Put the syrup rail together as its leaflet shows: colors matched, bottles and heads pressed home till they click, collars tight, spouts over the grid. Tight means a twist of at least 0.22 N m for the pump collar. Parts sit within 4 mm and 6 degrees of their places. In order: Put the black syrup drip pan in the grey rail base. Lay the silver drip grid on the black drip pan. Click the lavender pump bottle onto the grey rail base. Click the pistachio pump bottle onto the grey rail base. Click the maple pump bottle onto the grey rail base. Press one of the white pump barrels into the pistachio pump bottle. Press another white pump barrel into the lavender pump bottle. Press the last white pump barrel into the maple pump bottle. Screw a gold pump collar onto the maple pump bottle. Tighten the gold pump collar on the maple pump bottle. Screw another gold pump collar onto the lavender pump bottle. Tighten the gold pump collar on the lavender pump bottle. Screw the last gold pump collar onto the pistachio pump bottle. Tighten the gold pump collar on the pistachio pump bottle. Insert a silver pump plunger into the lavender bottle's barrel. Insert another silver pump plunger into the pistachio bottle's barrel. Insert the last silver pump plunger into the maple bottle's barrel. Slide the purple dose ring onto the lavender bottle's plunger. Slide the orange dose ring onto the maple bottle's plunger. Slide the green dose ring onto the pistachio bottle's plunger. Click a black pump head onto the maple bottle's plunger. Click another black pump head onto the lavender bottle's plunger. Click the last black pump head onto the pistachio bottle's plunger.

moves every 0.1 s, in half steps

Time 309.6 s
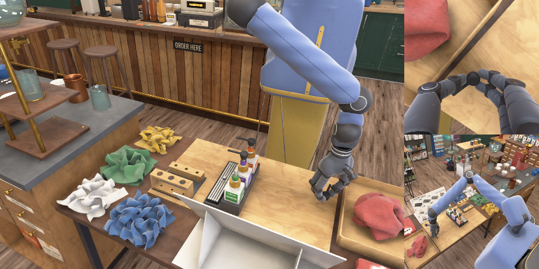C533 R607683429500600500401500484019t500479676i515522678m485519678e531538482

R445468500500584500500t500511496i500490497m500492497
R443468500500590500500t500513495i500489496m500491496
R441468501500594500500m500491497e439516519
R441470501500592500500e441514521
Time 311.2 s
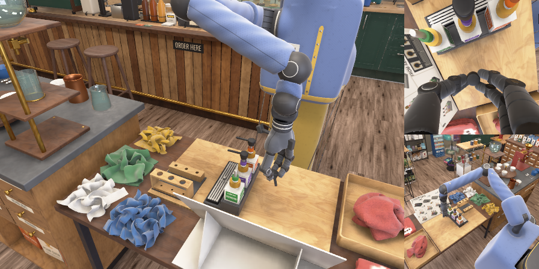C533 R556658427501600499581500559018t500480676i515522678m485518677e487537505

R441468499500592500500e473482529
R443468500500590500500e473486529
R443468500500592500500e475480531
R443466500500592500500e475486529
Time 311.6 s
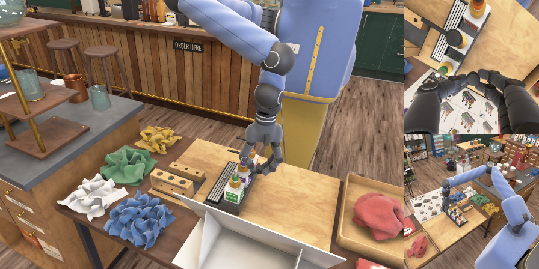C533 R543651427501600499600499496018t500480676i515522678m485518677e481532511

R443466498500592498500e477484529
R441468501502592498500e481480528
R441468501500590500500e478490526
R449474499500586500500e478498522
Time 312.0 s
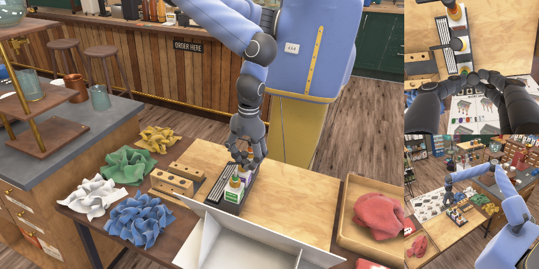C533 R531645427501600499576498435018t500480676i515522678m485518677e476528518

R451482499500578500500e487488519
R464500501500560500500e492494512
R478518502500538500500
R492524499500520500500
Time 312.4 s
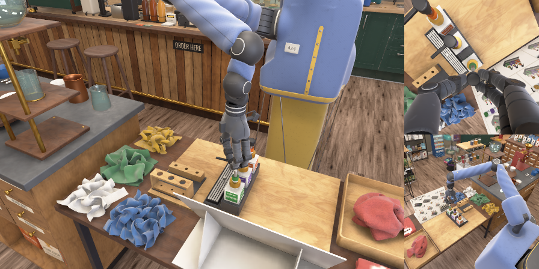C533 R522645427501600499540498408018t500480676i515522678m485518677e473528521

R498518498t500511496m500494498
Rt500509497i500491497m500495499
hold
hold
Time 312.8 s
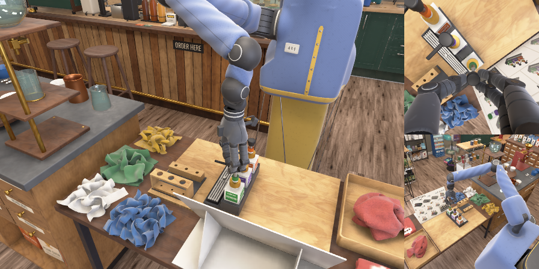C533 R522648426501600499537498407018t500480676i515522678m485519678e473529521

R502498502
hold
hold
hold
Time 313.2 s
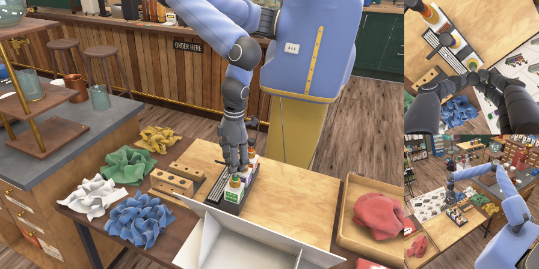C533 R521648427501600498537498407018t500479676i515522678m485519678e473530521

hold
hold
hold
R504496501
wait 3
R509498502
R515500505498502502500
R518500507
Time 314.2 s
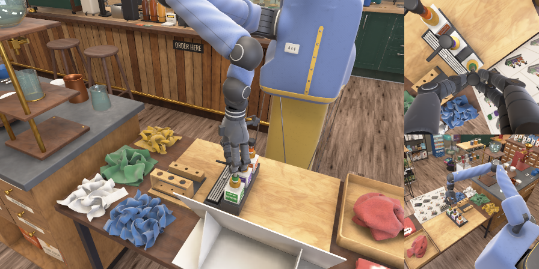C533 R523648427501600498537498407018t500479676i515522678m485519678e473530520

R515500505
R511500504
R509502502
R507504503
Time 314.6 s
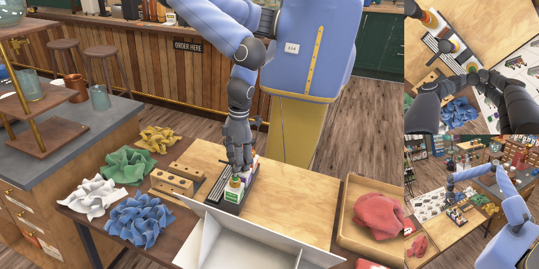C533 R525649428500600498536498407018t500479676i515522678m485519678e473530520

R504504501
R502506502
R502508502
R502510502
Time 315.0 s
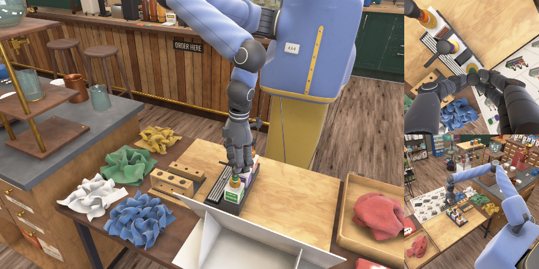C533 R525651428500600498536498407018t500479676i515522678m485519678e473531520

R502510502t500510497i500490497m500494498
Rt500512496i500489496m500493497
Rt500513495i500488496m500492497
hold
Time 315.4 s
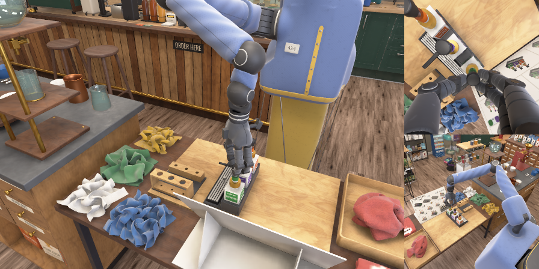C533 R525651428500600498536498407018t500480676i515521678m485518677e473532519

hold
R502510502
R502518502
R502522502
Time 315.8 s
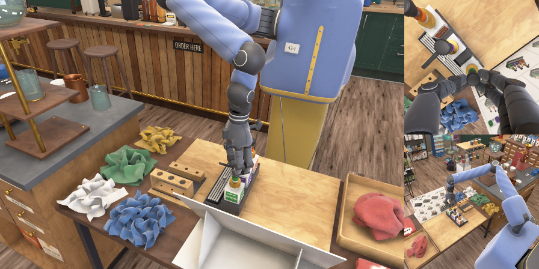C533 R525652428500600497536498407017t500480676i515522677m485518677e473532519

R502524502
Re503508493
Rt500513495i500490497m500492497
hold
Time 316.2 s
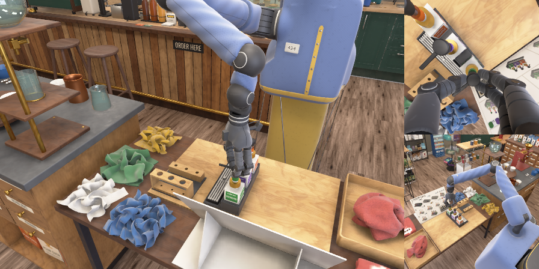C533 R525653428500600497536497407017t500480676i515522677m485518677e473532519

hold
R500508502t500510497i500492498m500494498
R503502504t500503499i500497499m500498499
R503500504t500499500i500501500m500501500
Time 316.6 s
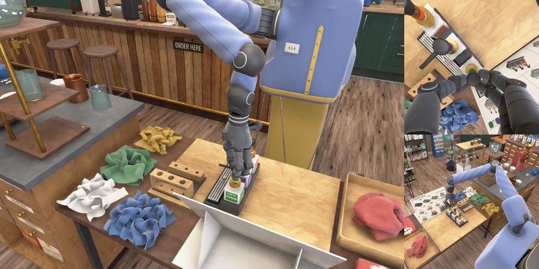C533 R525653428500600498536498407018t500480676i515523677m485519677e473532519

Rt500498500i500502500m500502500
Rt500497500i500503500m500503500
Rt500496500i500504500m500504500
Rt500491500i500507500m500509500
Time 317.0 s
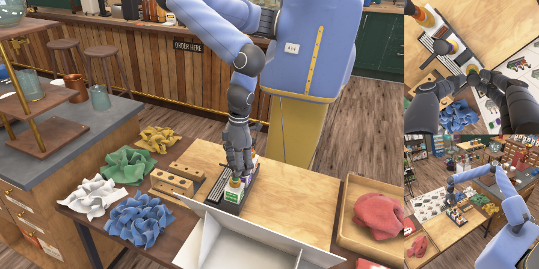C533 R525654428500600498536498407025t500477676i515526677m485522677e473532519

Ri500505501m500507501
Rt500495501i500502501
hold
R502492500
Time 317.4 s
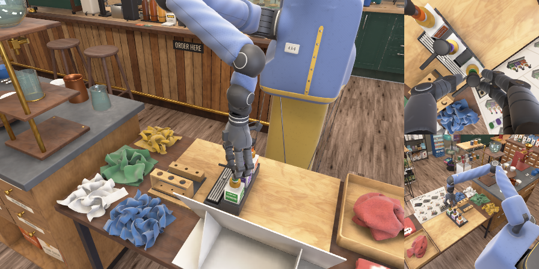C533 R525653428500600498536498407038t500469677i515530678m485529678e473532519

R504476501
R507454507
R514430522e502462520
R521416535502500500500e505444528
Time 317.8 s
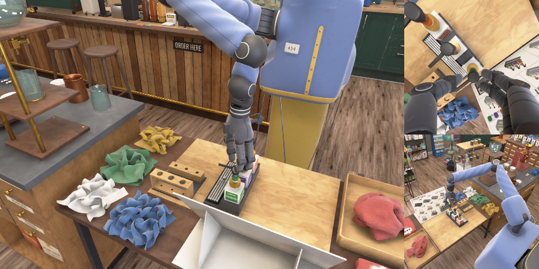C533 R526645429500600498536498407038t500469677i515530678m485529678e473527522

R525414546e514424532
R527422548504500499500e514428532
R523440538e508456523
R515458526e503478516
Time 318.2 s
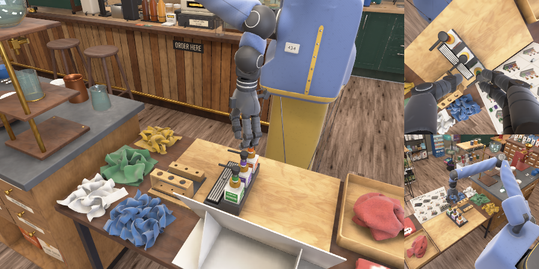C533 R531629439500600499536499407038t500469677i515530678m485529678e475513529

R511474516
R508482511502502500500m500501500
R507490507
hold
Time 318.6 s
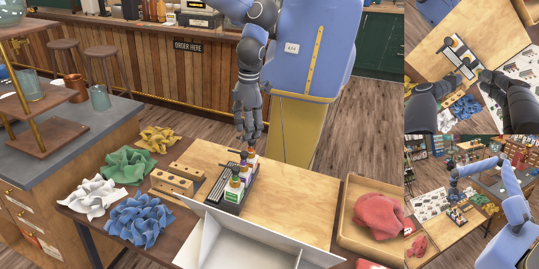C533 R532626441500600499536499407038t500469677i515530678m485529678e475511531

hold
hold
hold
hold
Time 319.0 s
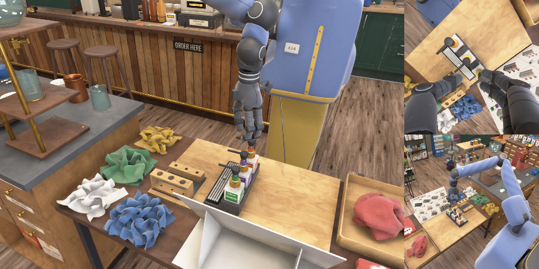C533 R532626441500600500536500407038t500469677i515530678m485530678e475511531

hold
hold
hold
hold
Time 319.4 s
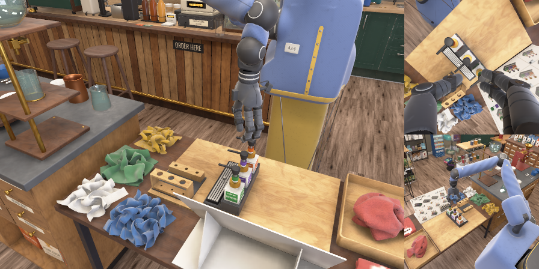C533 R532626441500600500536500407038t500469677i515530678m485530678e475511531

done
